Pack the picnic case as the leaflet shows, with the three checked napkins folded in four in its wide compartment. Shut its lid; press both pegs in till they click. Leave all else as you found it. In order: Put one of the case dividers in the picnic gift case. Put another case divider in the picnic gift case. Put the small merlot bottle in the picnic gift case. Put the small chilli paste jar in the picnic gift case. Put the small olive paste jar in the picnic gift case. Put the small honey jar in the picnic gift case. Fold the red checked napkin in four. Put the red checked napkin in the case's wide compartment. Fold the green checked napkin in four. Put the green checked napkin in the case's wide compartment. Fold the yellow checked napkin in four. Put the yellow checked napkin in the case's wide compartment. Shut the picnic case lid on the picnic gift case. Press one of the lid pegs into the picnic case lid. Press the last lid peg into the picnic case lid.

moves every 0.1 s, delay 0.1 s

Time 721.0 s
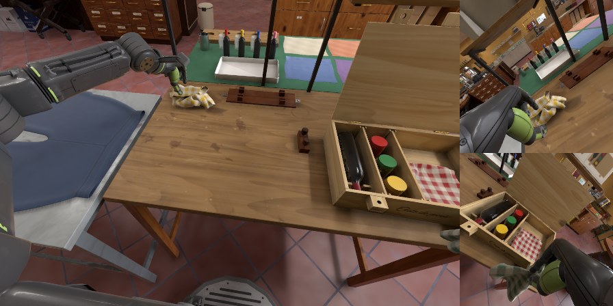C550 R638582287500600500517500598000t516529624i518543623m507545563r490543556l478542551e624569197 L458594404509598520479521404022t515478625i515428625m507456575r491459566l479460559e401548311 E508550

hold
hold
hold
hold
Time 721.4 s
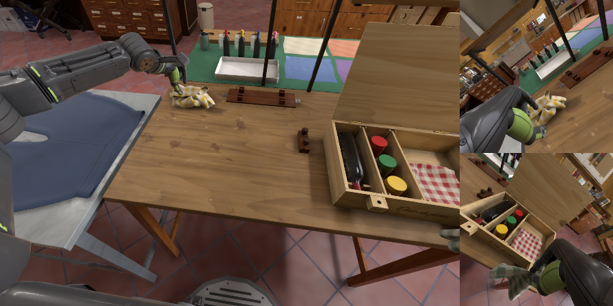C550 R638582287500600500517500598000t516529624i518543623m507545563r490543556l478542551e624569197 L458594404509598520479521404022t515478625i515428625m507456575r491459566l479460559e401548311 E508550

hold
hold
hold
hold
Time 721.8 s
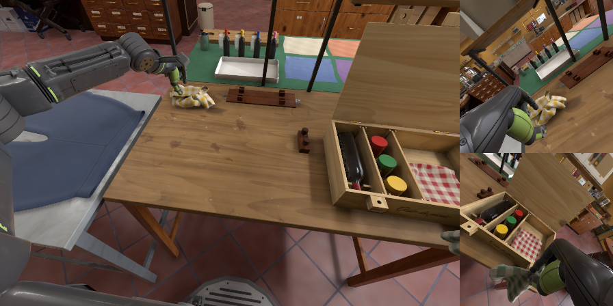C550 R638582287500600500517500598000t516529624i518543623m507545563r490543556l478542551e624569197 L458594404509598520479521404022t515478625i515428625m507456575r491459566l479460559e401548311 E508550

hold
hold
hold
hold
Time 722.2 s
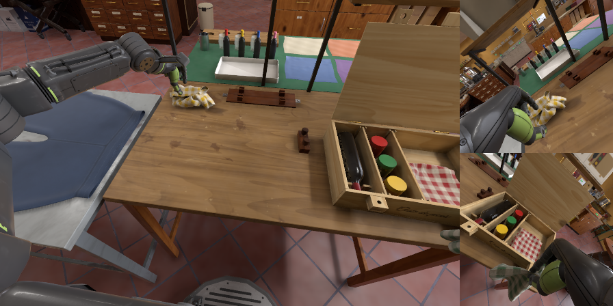C550 R638582287500600500517500598000t516529624i518543623m507545563r490543556l478542551e624569197 L458594404509598520479521404022t515478625i515428625m507456575r491459566l479460559e401548311 E508550

hold
hold
hold
hold
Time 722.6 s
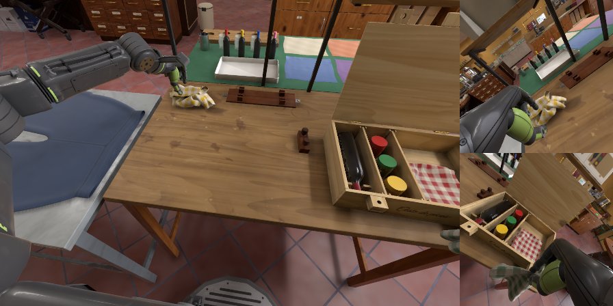C550 R638582287500600500517500598000t516529624i518543623m507545563r490543556l478542551e624569197 L458594404509598520479521404022t515478625i515428625m507456575r491459566l479460559e401548311 E508550

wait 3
R500500503
R500502506
R500504509499501500500
R501505511498501500500
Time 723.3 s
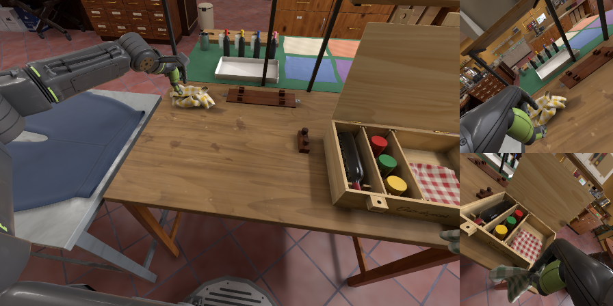C550 R638582288500600500517500598000t516529624i518543623m507545563r490543556l478542551e624568198 L458594404509598520479521404022t515478625i515428625m507456575r491459566l479460559e401548311 E508550

R502505514
R502506514499500500500
R502507515498500500500
R502507515498500500500
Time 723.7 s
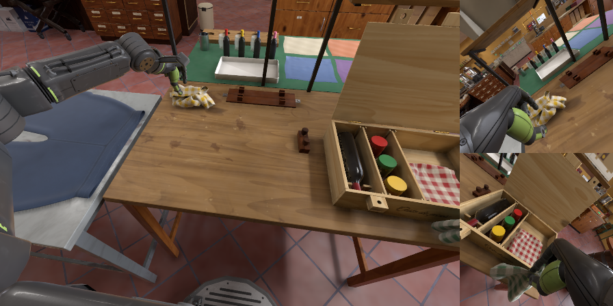C550 R639585294499600497518503598000t516529624i518543623m507545563r490543556l478542551e627564202 L458594404509598520479521404022t515478625i515428625m507456575r491459566l479460559e401548310 E508550

R502506515498500500500
R501506514498500500500
R501507515498500500500
R502507515498500500500
